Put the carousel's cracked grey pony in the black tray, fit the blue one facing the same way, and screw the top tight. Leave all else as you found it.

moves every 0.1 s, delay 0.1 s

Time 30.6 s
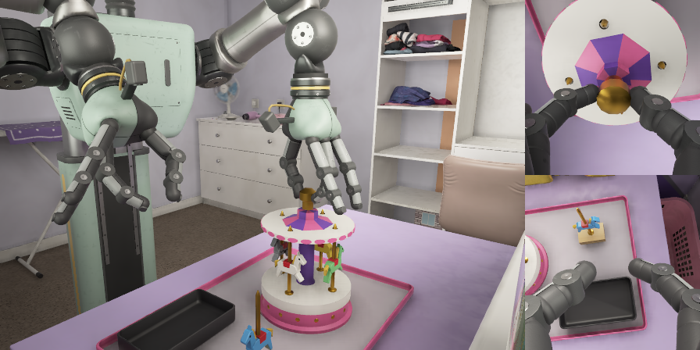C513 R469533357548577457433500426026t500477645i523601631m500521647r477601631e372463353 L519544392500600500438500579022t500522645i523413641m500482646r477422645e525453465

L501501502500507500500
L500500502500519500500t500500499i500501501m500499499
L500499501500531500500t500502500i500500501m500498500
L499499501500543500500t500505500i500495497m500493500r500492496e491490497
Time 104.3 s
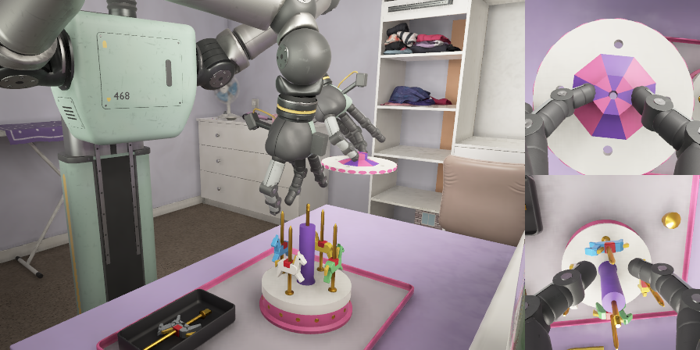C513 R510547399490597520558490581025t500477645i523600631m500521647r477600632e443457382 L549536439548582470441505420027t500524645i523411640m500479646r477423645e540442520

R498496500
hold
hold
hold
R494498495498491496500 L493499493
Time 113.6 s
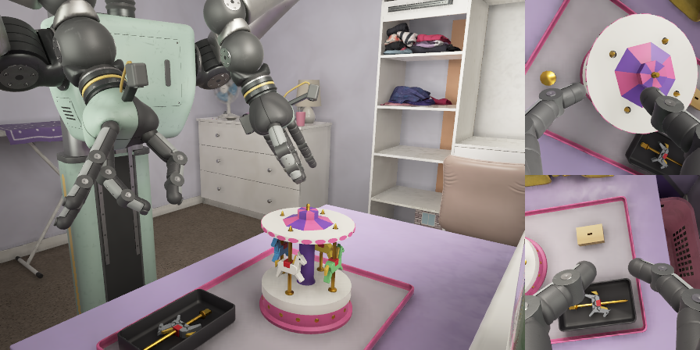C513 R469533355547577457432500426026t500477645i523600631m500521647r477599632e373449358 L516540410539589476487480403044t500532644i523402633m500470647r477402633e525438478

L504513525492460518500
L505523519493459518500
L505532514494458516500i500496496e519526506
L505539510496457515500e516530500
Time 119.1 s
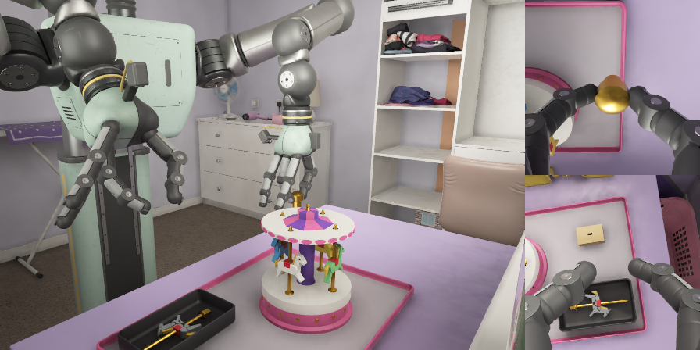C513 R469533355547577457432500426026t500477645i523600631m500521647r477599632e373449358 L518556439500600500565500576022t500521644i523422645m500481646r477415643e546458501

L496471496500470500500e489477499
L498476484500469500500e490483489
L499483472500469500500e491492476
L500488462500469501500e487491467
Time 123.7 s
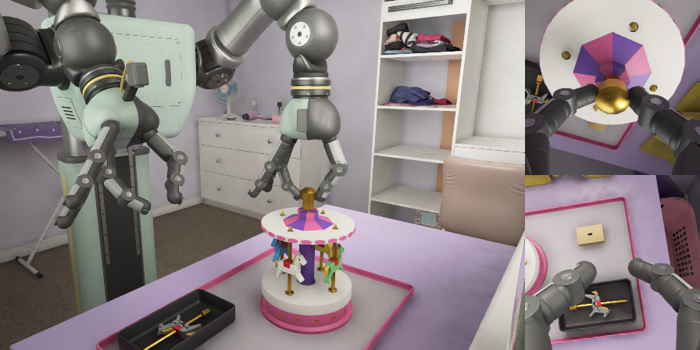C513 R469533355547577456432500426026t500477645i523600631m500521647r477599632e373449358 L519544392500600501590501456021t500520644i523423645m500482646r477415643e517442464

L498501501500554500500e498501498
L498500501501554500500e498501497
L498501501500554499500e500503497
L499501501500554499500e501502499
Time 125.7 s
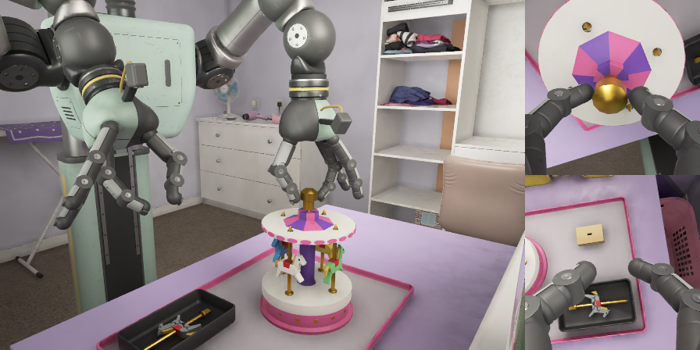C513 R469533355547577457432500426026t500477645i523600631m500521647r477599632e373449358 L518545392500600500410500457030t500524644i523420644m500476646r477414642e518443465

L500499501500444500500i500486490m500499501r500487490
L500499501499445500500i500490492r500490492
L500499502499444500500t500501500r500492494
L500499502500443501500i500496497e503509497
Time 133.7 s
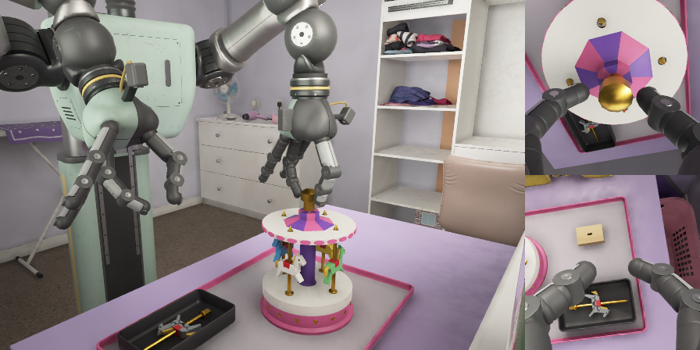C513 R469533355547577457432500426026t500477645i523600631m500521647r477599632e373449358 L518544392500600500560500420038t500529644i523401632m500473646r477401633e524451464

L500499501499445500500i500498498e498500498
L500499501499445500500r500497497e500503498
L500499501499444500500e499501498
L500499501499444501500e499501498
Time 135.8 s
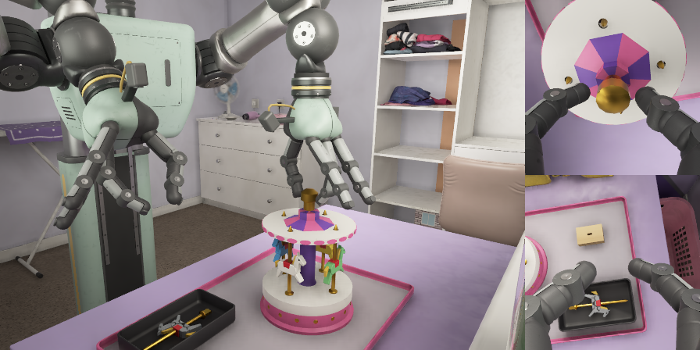C513 R469533355547577457432500426026t500477645i523600631m500521647r477599632e373449358 L519544391500600499445500583035t500527644i523398629m500475646r477400632e525453464

Lt500496501m500504501
Lt500496501m500504501
Lt500496500
Lt500494498i500501501m500509497r500497498
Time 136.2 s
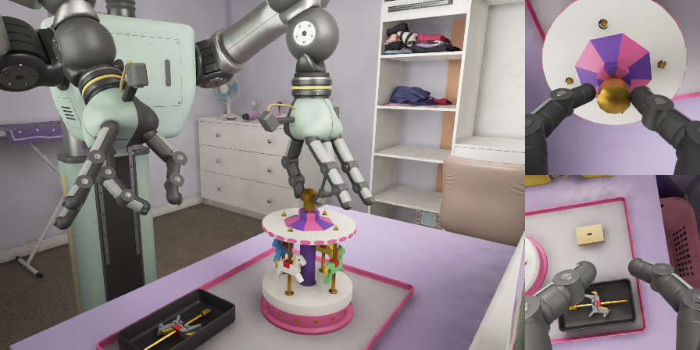C513 R469533355547577457432500426026t500477645i523600631m500521647r477599632e373449358 L519544391500600500445500584027t500524645i523398629m500479647r477401632e525453464

Lt500487495i500506505m500519492r500501500
L500500501500503500500r500505504
L500500501500516500500i500506505r500506505
L500500501500531500500t500486494i500506505m500520491r500506505
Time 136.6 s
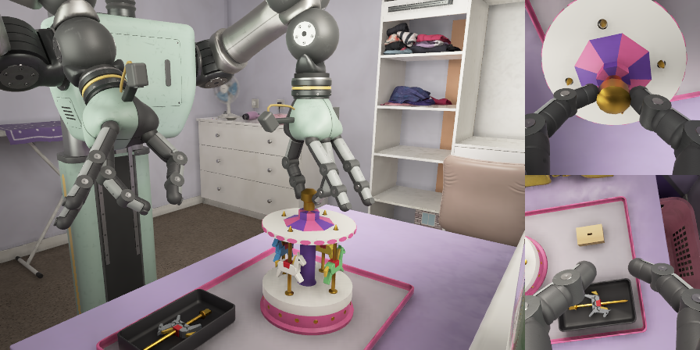C513 R469533355547577457432500426026t500477645i523600631m500521647r477599632e373449358 L519544391500600500447500585022t500522645i523402633m500482646r477402633e524453464

L500500501500544499500t500485494i500507505m500522490r500507505e492490498
L500500501500552499500t500481493i500507505m500525489
L499500501500555500500t500479492i500507504m500528487
L499500500500556500500t500477491i500507504m500530485r500504502e489488497
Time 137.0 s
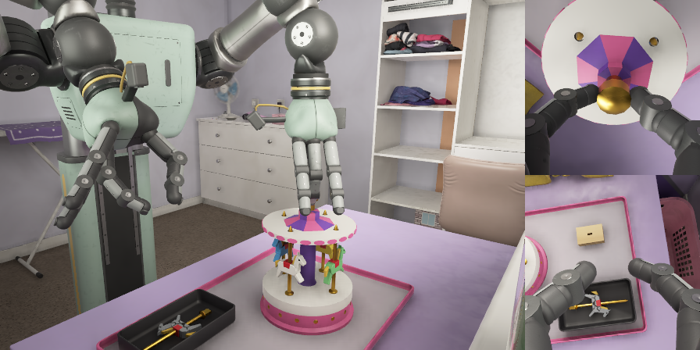C513 R469533355547577457432500426026t500477645i523600631m500521647r477599632e373449358 L519544391500600500504500600022t500522644i523409638m500483645r477410639e522449464

L500500500501556500500t500478491i500507504r500504502
L499500501501556499500i500507504m500529486r500504503
L499500501500556500500t500479492m500528487r500505503e495495499
L500500501500556500500e499500499
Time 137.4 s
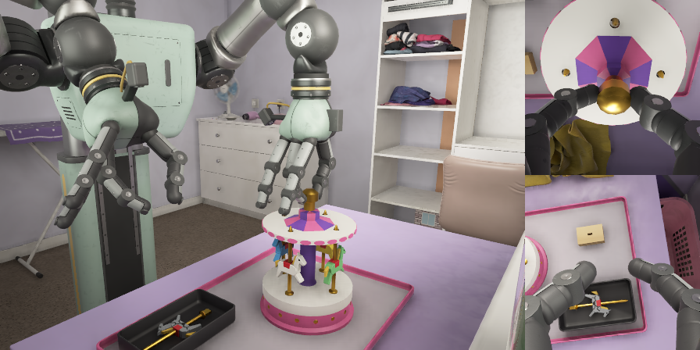C513 R469533355547577457432500426026t500477645i523600631m500521647r477599632e373449358 L518544391500600500577500564021t500522644i523417643m500483645r477414641e518444464

L500500501500556500500r500499499e500502498
L499500501500556500500i500501500m500527487r500499499e499502498
L499500501501556500500t500480492r500501500e499502498
L499500501501556499500e499502497
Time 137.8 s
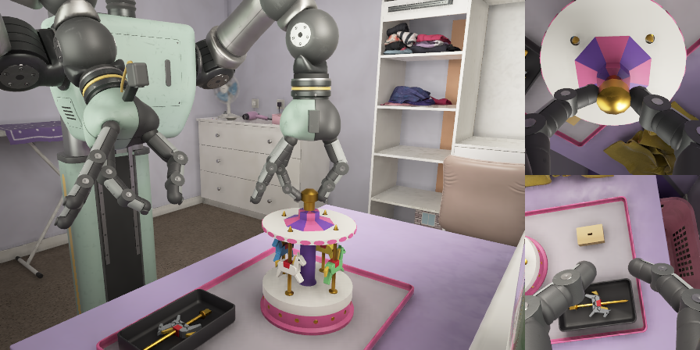C513 R469533355547577457432500426026t500477645i523600631m500521647r477599632e373449358 L519544392499600500599501486021t500522644i523420645m500483645r477416643e517443464

L499500501500556499500i500502501m500527488r500503501e500502498
L499500501500556500500r500503501e499502498
L499500501500556500500r500503501e499501498
L499500501500556500500e500502497
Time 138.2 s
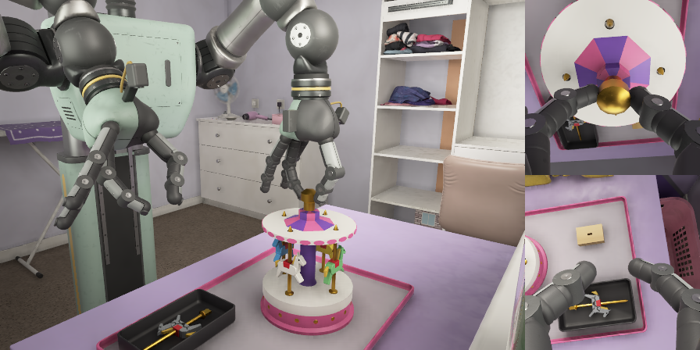C513 R469533355547577457432500426026t500477645i523600631m500521647r477599632e373449358 L519544392500600501556501417022t500522644i523422645m500482646r477420644e517443464

L499500501501556500500e500503497
L499500501501557499500e499503497
L498500501500556499500t500481493m500526489r500501501e499502498
L498500501500555500500e501502499
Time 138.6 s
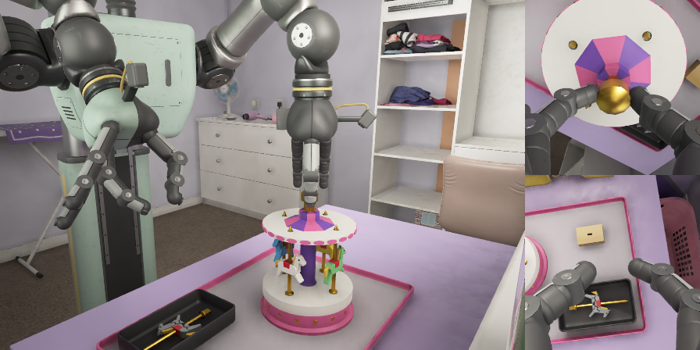C513 R469533355547577457432500426026t500477645i523600631m500521647r477599632e373449358 L519544392500600501476501403022t500521644i523422645m500482646r477422645e517443464

L499500501500556500500t500482493e501503498
L499501501501557500500t500483494m500525489e500503498
L499500501501556500500t500484494m500524490e499502498
L499500501501553500500t500488496m500518493
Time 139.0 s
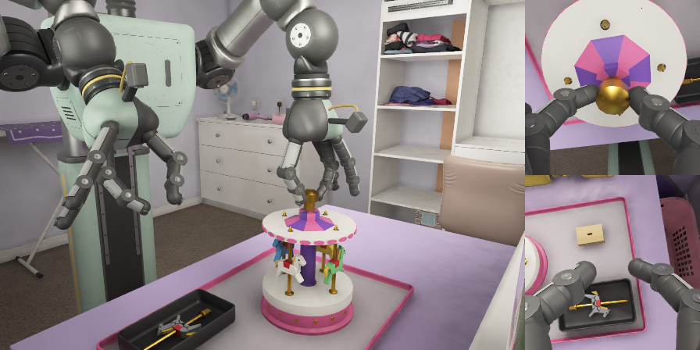C513 R469533355547577457432500426026t500477645i523600631m500521647r477599632e373449358 L519544391501600500413501452022t500521644i523422645m500482646r477422645e517443464

L499500502500535500500t500496499m500506498
L500500502500514500500t500501500m500500501
L500500502500501500500m500501500
L500501502500492500500t500501500m500500499
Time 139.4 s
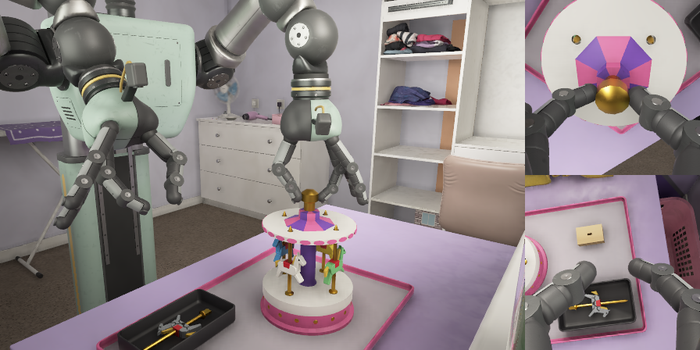C513 R469533355547577457432500426026t500477645i523600631m500521647r477599632e373449358 L519544391501600500400501502024t500522644i523422645m500480646r477422645e516441464

L500501502499479501500t500501500m500500499
L500500502499467501500t500503500m500498500
L500499502499456500500t500507500i500492496m500494500r500492496
L499499502500448500500i500486492m500493500r500486492
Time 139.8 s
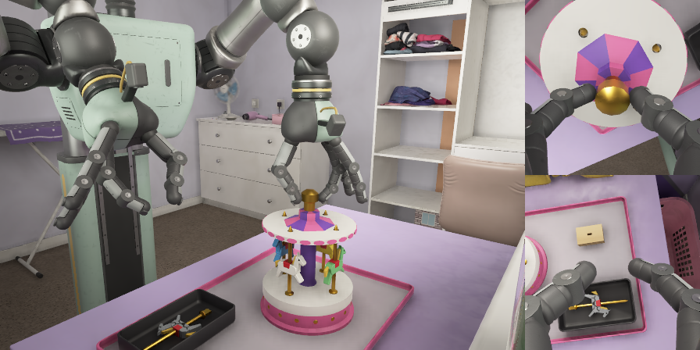C513 R469533355547577457432500426026t500477645i523600631m500521647r477599632e373449358 L519545391500600500403500474027t500524645i523422645m500479646r477422645e518444464

L499499502500445500500t500504500i500483489m500495500r500486492
L499499502499444500500t500501500i500487491r500487491
L500499502499444500500i500488491r500487491
L500499502499443501500i500491494r500490492e505510498
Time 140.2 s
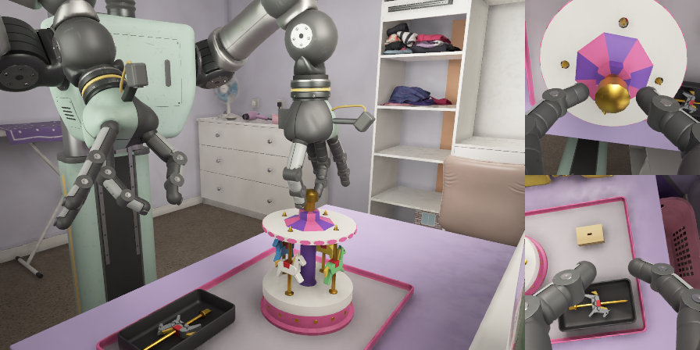C513 R469533355547577457432500426026t500477645i523600631m500521647r477599632e373449358 L519545391501600500451501413038t500529645i523407636m500473646r477408637e522449464

L499499502499444501500e501504498
L499499502500445500500i500497498r500497497e498501497
L499499501500444500500i500499499e497500497
L499499501499445500500e498500498
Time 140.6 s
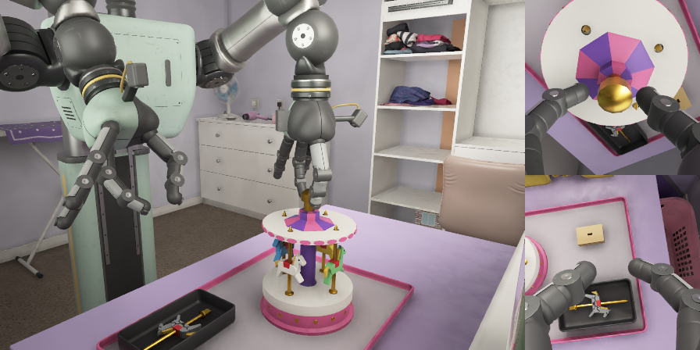C513 R469533355547577457432500426026t500477645i523600631m500521647r477599632e373449358 L519545392500600501532501405038t500529645i523398630m500473646r477399630e523451464

L499499501499444500500e499501498
L500499501499444500500i500498498e500503498
L500499501499444500500e499503497
L500499501499444501500e499501498
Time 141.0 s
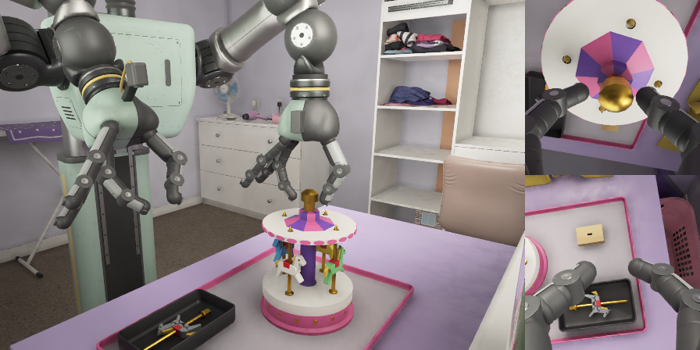C513 R469533355547577457432500426026t500477645i523600631m500521647r477599632e373449358 L518544391500600500592500460038t500529645i523400631m500473646r477398629e523451464

L500498501499443501500e500502498
L500499501500445500500e499502498
L500500501500445500500e499504497
L500499501499445500500e500502499
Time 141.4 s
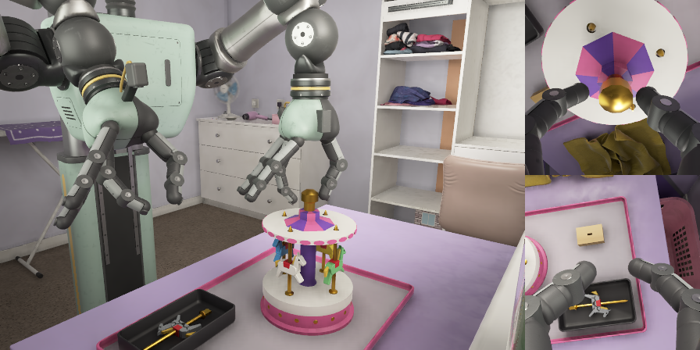C513 R469533355547577457432500426026t500477645i523600631m500521647r477599632e373449358 L518544391500600500591500542038t500529645i523399631m500473646r477398629e523452464

L501499501499444501500e500500500
L501499501499444501500e499500499
L501499501499444500500e499500499
L500499502499444500500e499500499
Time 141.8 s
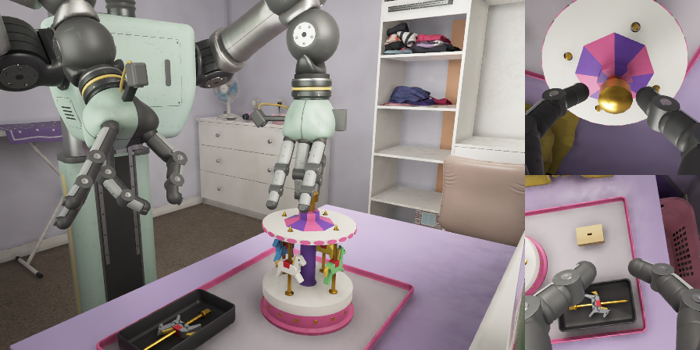C513 R469533355547577457432500426026t500477645i523600631m500521647r477599632e373449358 L519544391499600500531500595038t500529645i523399631m500473646r477398629e523452464

L500498502499445500500e500502499
L501499502499447500500
L501499502500468500500
L500500502500489501500
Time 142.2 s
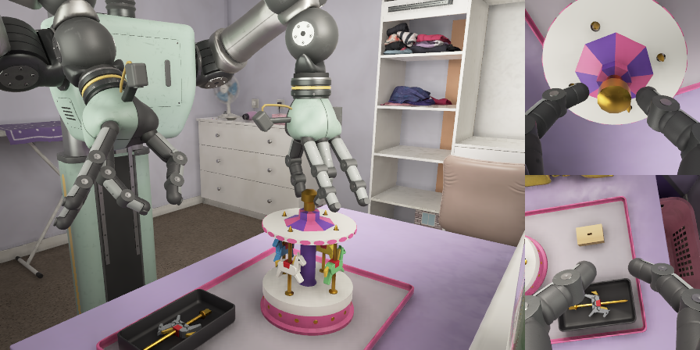C513 R469533355547577457432500426026t500477645i523600631m500521647r477599632e373449358 L519544391500600499452501588038t500529645i523399631m500473646r477398629e524453464

hold
L499499502500500500500
hold
Lt500499500i500498498m500501500
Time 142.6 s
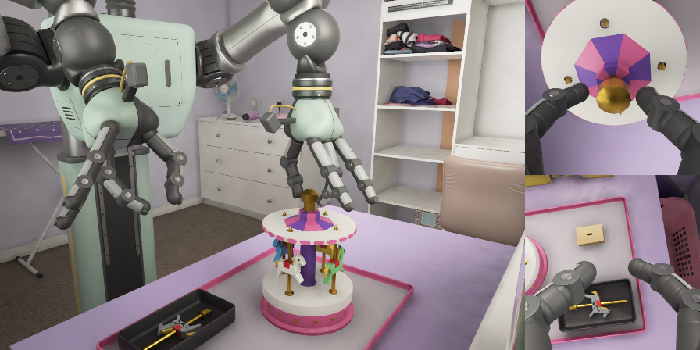C513 R469533355547577457432500426026t500477645i523600631m500521647r477599632e373449358 L519544391500600500443500582038t500529645i523399631m500473646r477398629e525454464

L500499501500502500500t500496500m500504500
L500499500500503500500t500494499i500499499m500509498r500501502
Lt500500501i500498498m500500501r500499500
Lt500498501m500501501
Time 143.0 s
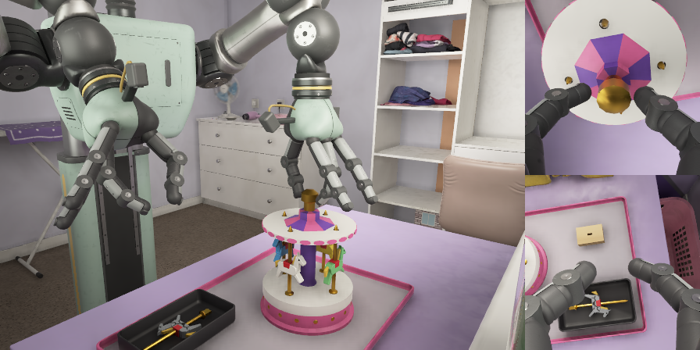C513 R469533355547577457432500426026t500477645i523600631m500521647r477599632e373449358 L519544391500600500445500583032t500526645i523400631m500476646r477398629e524454463

L500499502t500496501m500503501
Lt500495500
Lt500495499m500508498
Lt500485494i500500499m500522491r500502502
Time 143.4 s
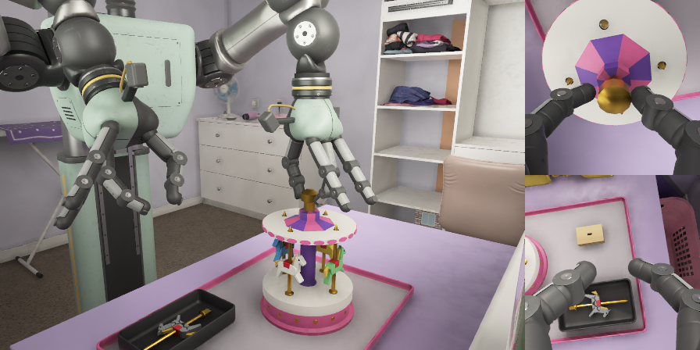C513 R469533355547577457432500426026t500477645i523600631m500521647r477599632e373449358 L519544391500600500445500584027t500524645i523401632m500480647r477398630e524453463

Lt500482493i500504503m500525489r500506505
L500499502500503500500t500482493i500506505r500508507
L500499502500516499500i500505504r500508506
L500499501500532499500t500483494i500503502m500522491r500507505e494492499
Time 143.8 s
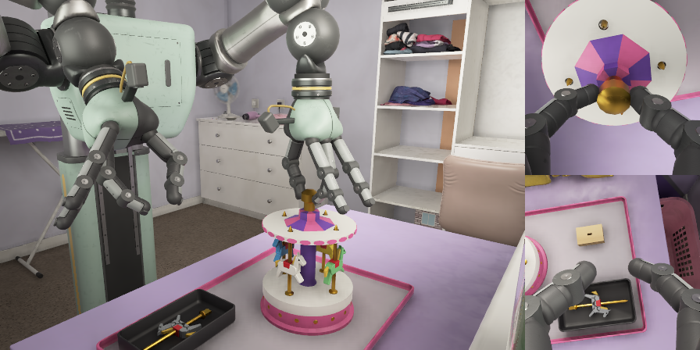C513 R469533355547577457432500426026t500477645i523600631m500521647r477599632e373449358 L519544391500600500447500585022t500522645i523406637m500482646r477403634e524453463

L500500501500544500500i500503502r500505504
L500500501500552500500t500484494e491488499
L500500501500555500500i500503502m500521491
L500500500500556500500
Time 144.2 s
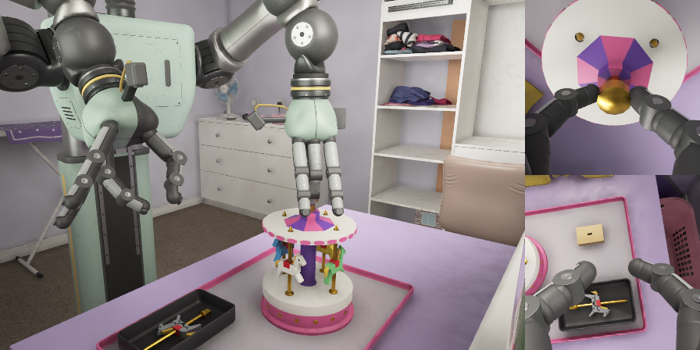C513 R469533355547577457432500426026t500477645i523600631m500521647r477599632e373449358 L519544391500600500504500600022t500522645i523410639m500483646r477411640e522449464

L500500500501556500500m500520492e488488497
L500500501501557499500e490491497
L499500501500557499500r500501501
L499501501500556500500e499500499
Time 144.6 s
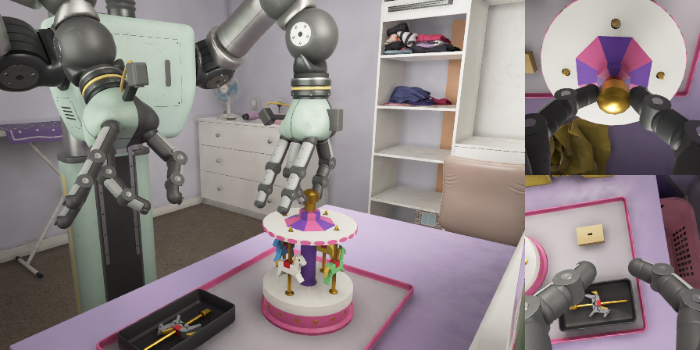C513 R469533355547577457432500426026t500477645i523600631m500521647r477599632e373449358 L519544391500600500577500564022t500522645i523412641m500483646r477411640e518444464

L499500501500556500500e502504498
L500501501501556500500e501504497
L499501500501557500500e499503497
L498500500500556500500e499502497
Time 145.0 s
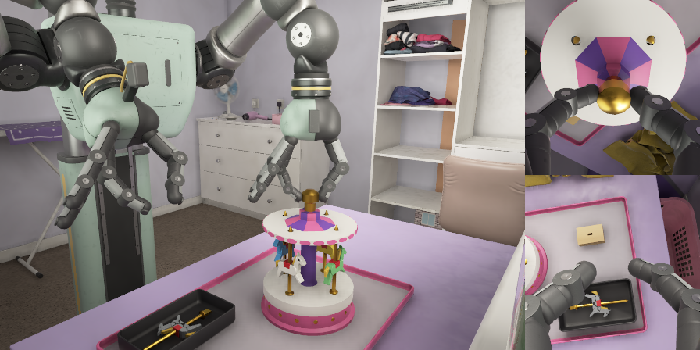C513 R469533355547577457432500426026t500477645i523600631m500521647r477599632e373449358 L519544392500600500599500486022t500522645i523413641m500483646r477413641e518443464

L498500501500556500500e500503498
L499501501500556499500e500503497
L499501501500557499500e498501497
L498500501501557500500e498501497
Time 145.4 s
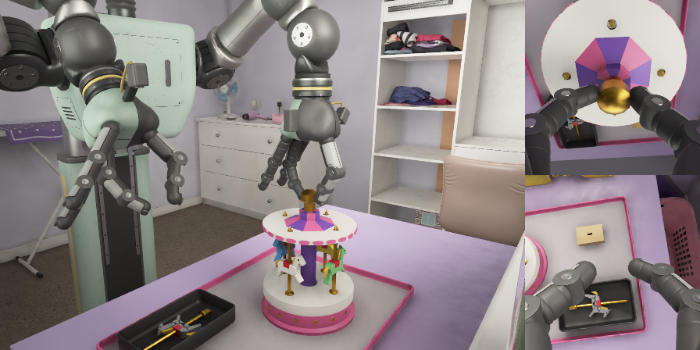C513 R469533355547577457432500426026t500477645i523600631m500521647r477599632e373449358 L519544392500600500557500418022t500522645i523413641m500482646r477413641e518443464

L498500500501557500500e498502497
L498501500500556500500e498501497
L498501501500556500500e499501498
L498500502501556500500e500503498
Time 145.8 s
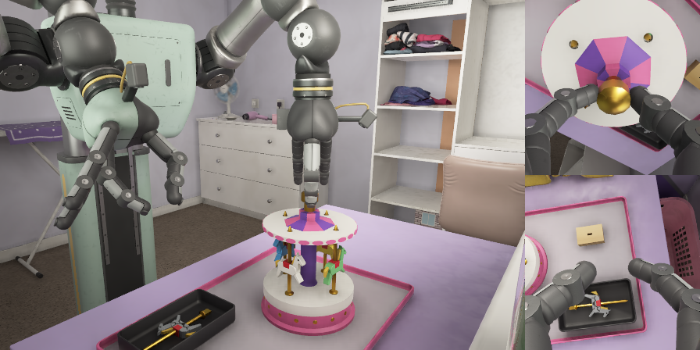C513 R469533355547577457432500426026t500477645i523600631m500521647r477599632e373449358 L520544391500600500476500403022t500522645i523413641m500482646r477413641e517443464

L498501501501557500500m500522491e500504497
L498501501500556500500e499502498
L499501502500556500500e499501498
L499500502501552500500t500488496m500517494
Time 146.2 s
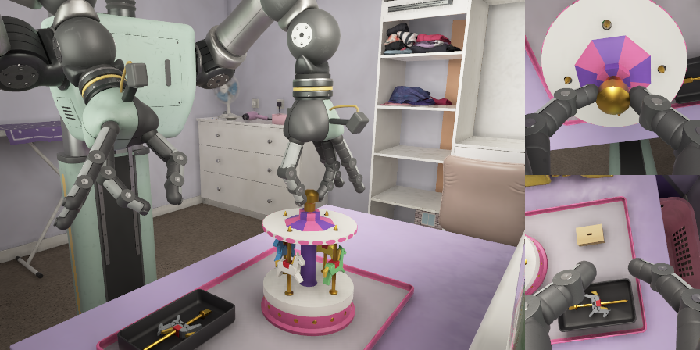C513 R469533355547577457432500426026t500477645i523600631m500521647r477599632e373449358 L520544391500600500412500452022t500521644i523413641m500482646r477413641e517443464

L498500502501534500500t500496499m500506498
L498500503500515500500t500501500m500500499r500499500
L499500503500501500500m500500499
L500500503500492500500t500502500m500501500
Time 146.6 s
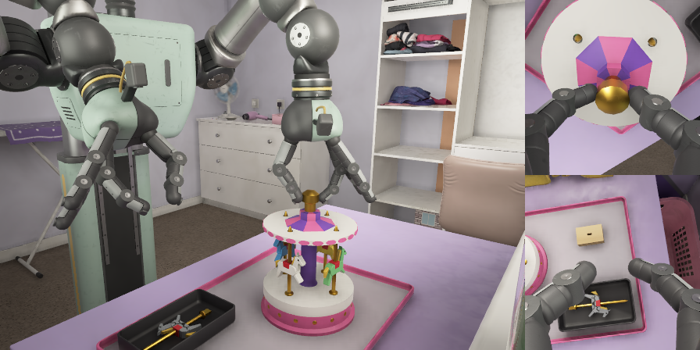C513 R469533355547577457432500426026t500477645i523600631m500521647r477599632e373449358 L519544391501600500400501502024t500522644i523413641m500480646r477413641e515441463

L499500503500480501500m500501500
L499500502499467501500t500503500m500498500r500501501
L500500502499456500500t500506500i500495497m500494500r500495497
L500499502499448500500t500505500i500492494m500493500r500490493
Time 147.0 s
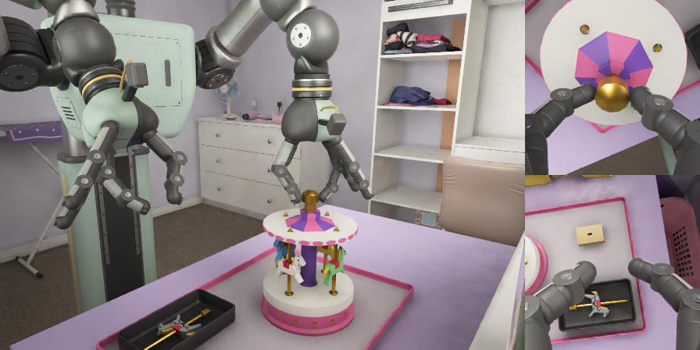C513 R469533355547577457432500426026t500477645i523600631m500521647r477599632e373449358 L519545391500600500404500474028t500524645i523413641m500479646r477412641e517443464

L499499502500445501500m500495500r500489492
L499499502500444501500i500492494m500498500r500492493
L499500502499444500500i500491493r500493494
L499500502499444500500r500496497e505510498
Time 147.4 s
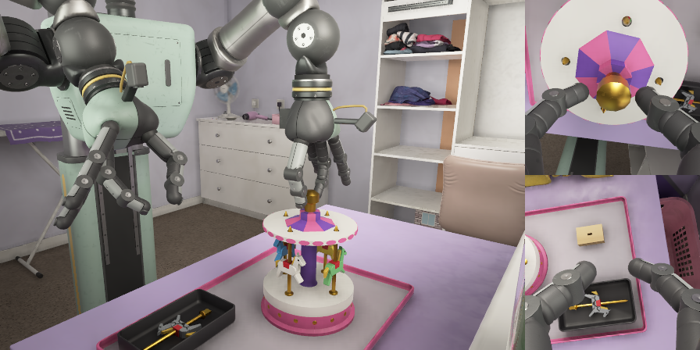C513 R469533355547577457432500426026t500477645i523600631m500521647r477599632e373449358 L519545391500600501451500413038t500528645i523405635m500473646r477403634e522449464

L499499502500444500500i500496496
L499498502500445500500r500496496e499503497
L499499501499445500500e499500499
L499499501499444500500r500498498e499500499
